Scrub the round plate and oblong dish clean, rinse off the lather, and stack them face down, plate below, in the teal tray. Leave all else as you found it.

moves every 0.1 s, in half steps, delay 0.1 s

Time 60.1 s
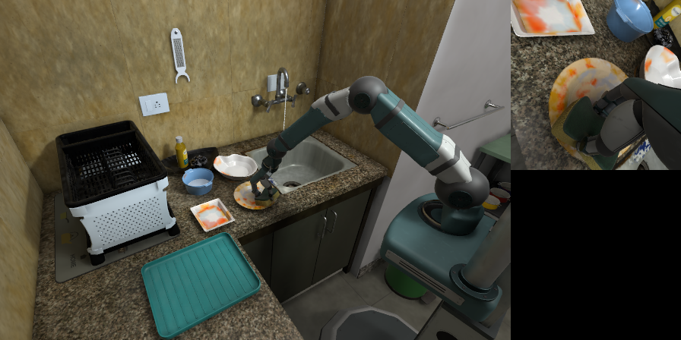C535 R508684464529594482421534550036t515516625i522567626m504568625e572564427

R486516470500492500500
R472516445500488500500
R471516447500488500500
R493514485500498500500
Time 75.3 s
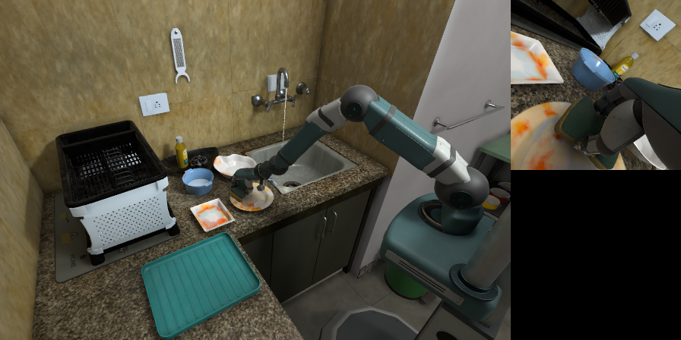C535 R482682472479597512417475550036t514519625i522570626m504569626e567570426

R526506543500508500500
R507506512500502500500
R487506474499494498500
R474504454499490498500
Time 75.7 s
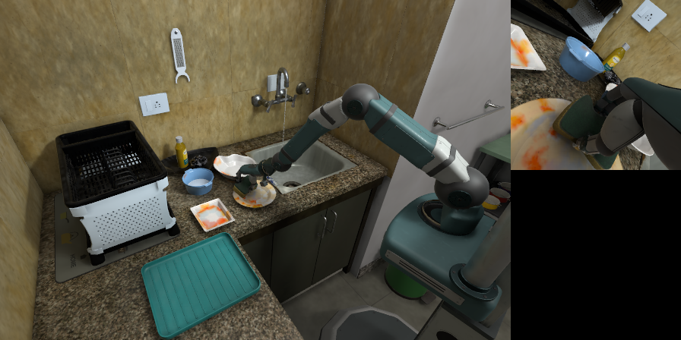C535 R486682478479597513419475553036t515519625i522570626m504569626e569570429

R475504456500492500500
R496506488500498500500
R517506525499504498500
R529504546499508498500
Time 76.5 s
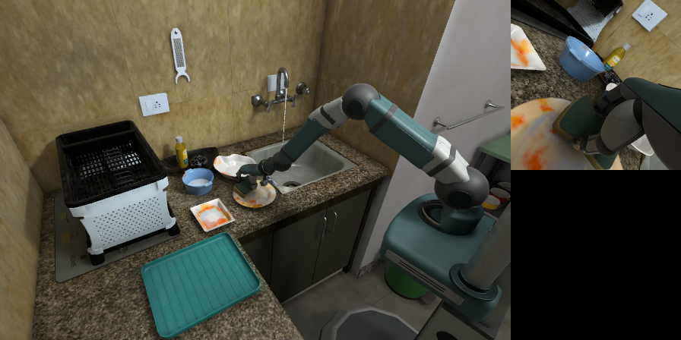C535 R486682478479597513419475553036t515519625i522570626m504569626e569570429

R493440488
R500448497
hold
hold
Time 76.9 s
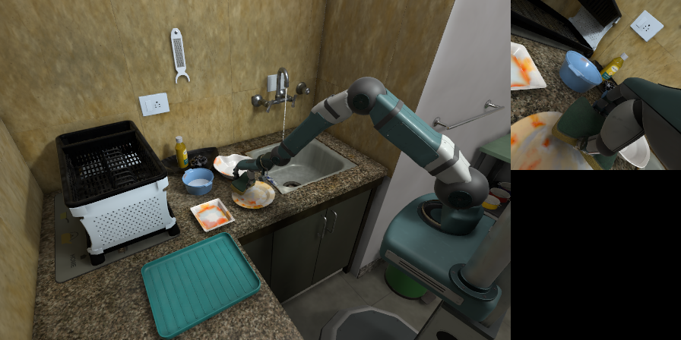C535 R484673475479597512418475552036t514518625i522570626m504569626e571564426

hold
R500498500
hold
R500500500502498499500
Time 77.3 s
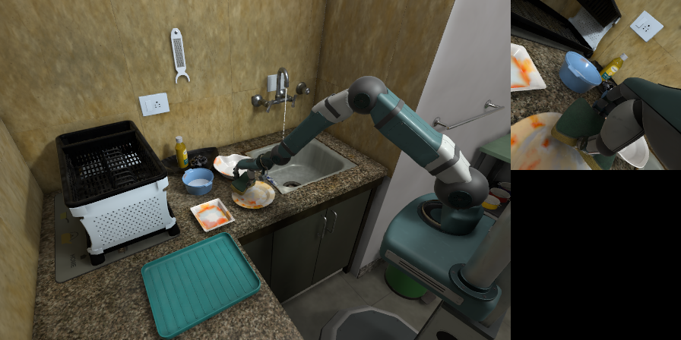C535 R484673475479597512418476552036t514518625i522570626m504569626e571564426

R504510512509494495500
R508524527518486491500
R508540527518488491500
R504550512
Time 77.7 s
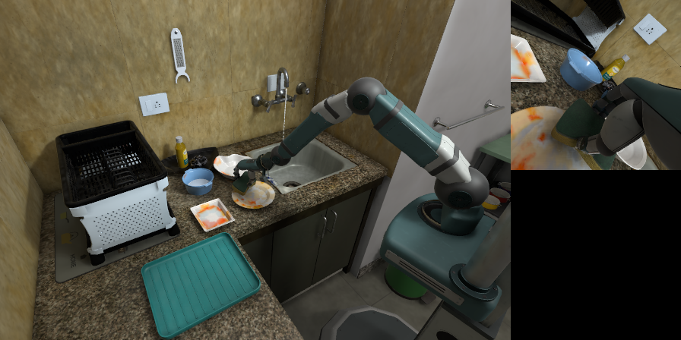C535 R485675478482597518415475546036t514518625i522570626m504569626e571566427

R496544495500500503500
R489534483495504507500
R483524472489506509500
R480516465486506508500
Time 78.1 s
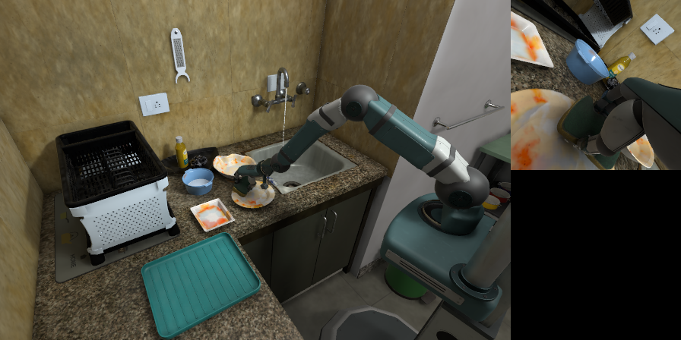C535 R485683479480596520414473544035t513519625i521570626m504569626e568571429

R478514459483506508500
R477512457482508506500
R479504461482508506500
R484494467485506504500
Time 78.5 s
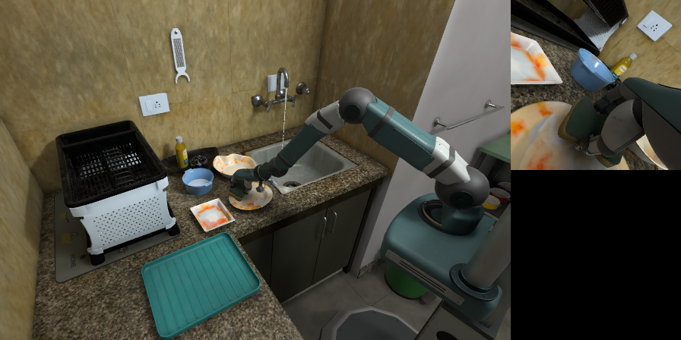C535 R480683471475596511418473551035t511520625i521570626m504570626e566572426

R489468476490504503500
R494440487
R499446496
R502472499
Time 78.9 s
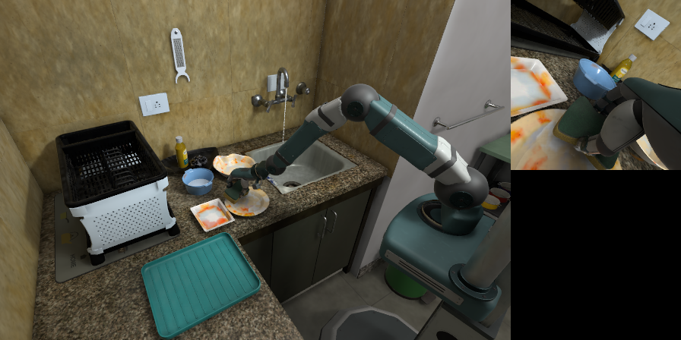C535 R478677466473596505421475555036t514519625i522570626m504570626e567567423

R500496500
hold
hold
R506498495498500497500
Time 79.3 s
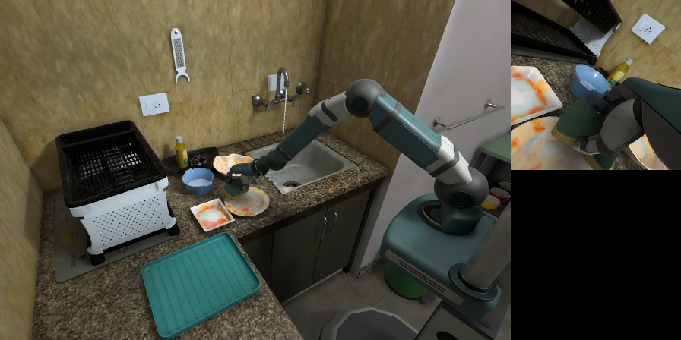C535 R478673466473596505421475556036t514519625i522570626m504570626e569565423

R530500474488498479500
R557500450479496460500
R572500436474496451500
R572506436473496450500
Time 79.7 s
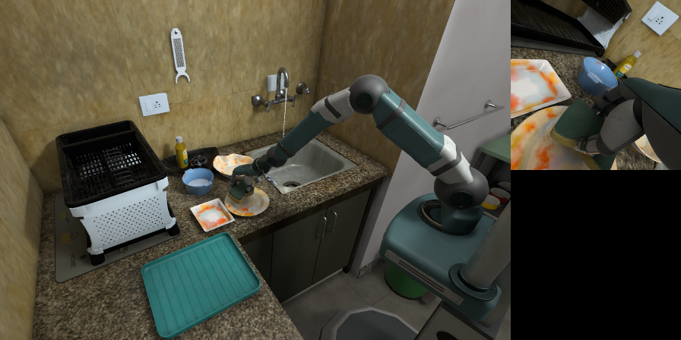C535 R484673460487599497418491556036t514519625i522570626m504569626e571561421

R556524451478498459500
R538542467485498471500
R522552485492496483500
R510548503499494493500
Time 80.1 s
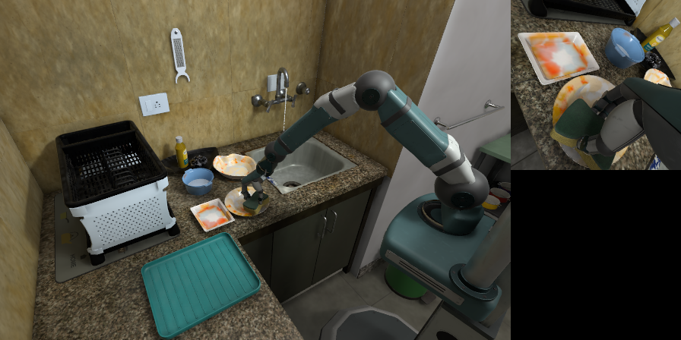C535 R497678449515597482419523554036t514519625i522570626m504569626e571559418

R513532520505490496500
R520518535508484494500
R525512544509482495500
R525510544509480495500
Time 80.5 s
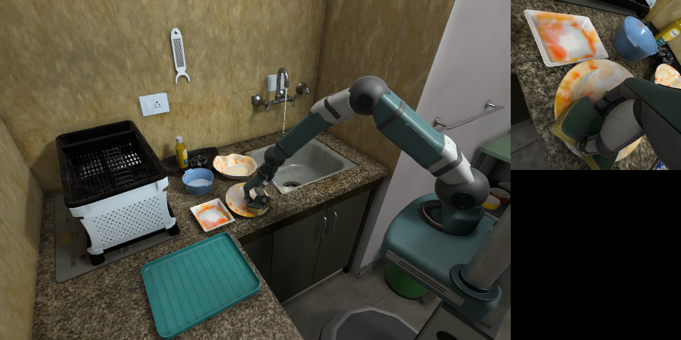C535 R500683452521597486416525548036t516517625i522568626m504568626e570562421

R523504545509482495500
R521494542509484495500
R512464529506490498500
R506436513
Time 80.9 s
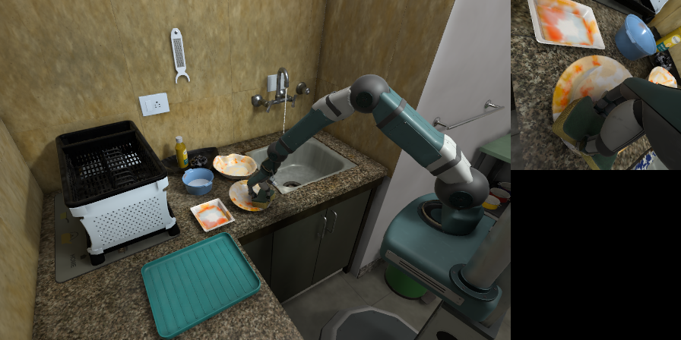C535 R504683461526597495411526539036t515517625i522568626m504568626e572562424

R502448503501498502500
hold
hold
hold
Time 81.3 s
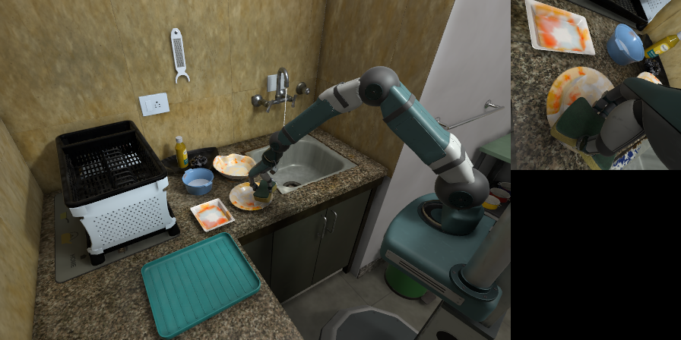C535 R505674463526597497411525537036t515518625i522569626m504569626e575557423

R500498500500500500500
hold
R490500497498508504500
R460500485492534519500
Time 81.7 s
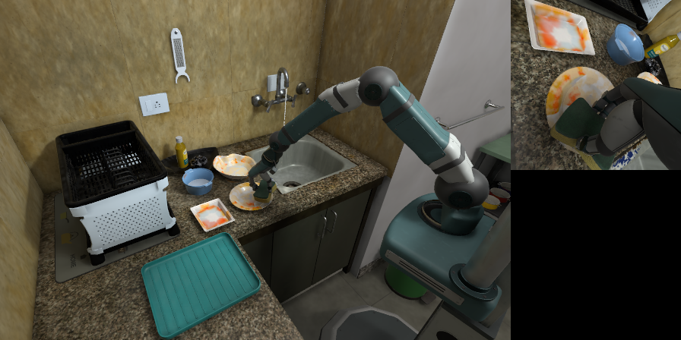C535 R505674463526597497411525537036t515518625i522569626m504569626e575557423

R435502475486554534500
R431512473481558538500
R444526478482548532500
R467544488489526519500
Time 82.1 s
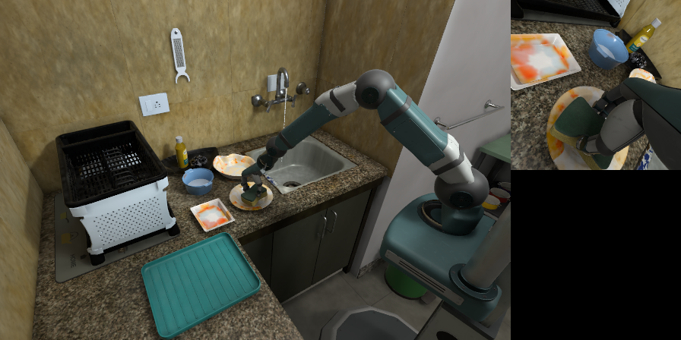C535 R493675458504599483423513562036t515518625i522569626m504569626e572559421

R495550494496510508500
R524534489
R534512486
R506506498
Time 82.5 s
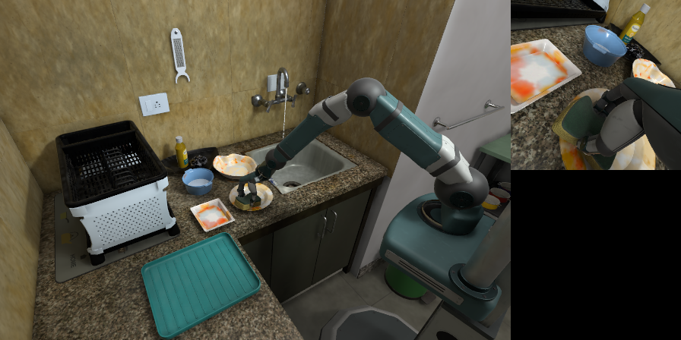C535 R490682456492597478430510571035t515519625i522570626m504569626e569563422

R470506514
R449506520502498499500
R458504515
R498504501
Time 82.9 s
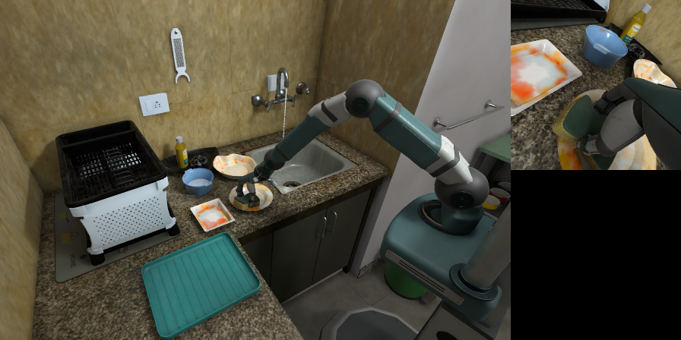C535 R487683457492597478430510571036t515518625i522569626m504569626e568566422

R537504489
R556502481
R546502484
R506504501
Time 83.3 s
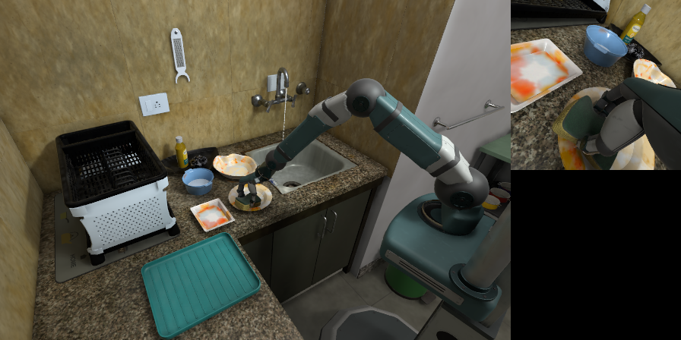C535 R491683455492597479430509571035t515519625i522569626m504569626e569563422

R467504513
R449504520
R458504515
R498502501
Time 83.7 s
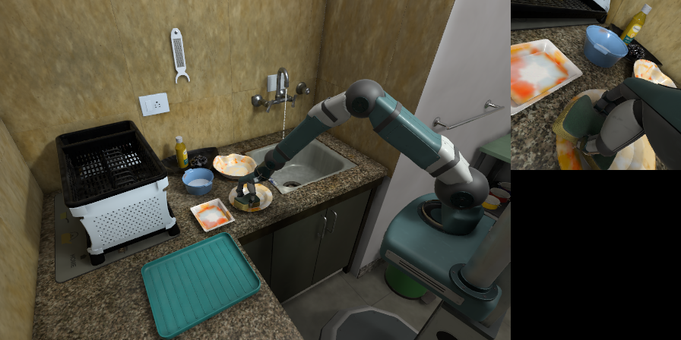C535 R487683457492597479430510571036t515518625i522569626m504569626e568566422

R537502489
R555502482
R546504484
R506504498
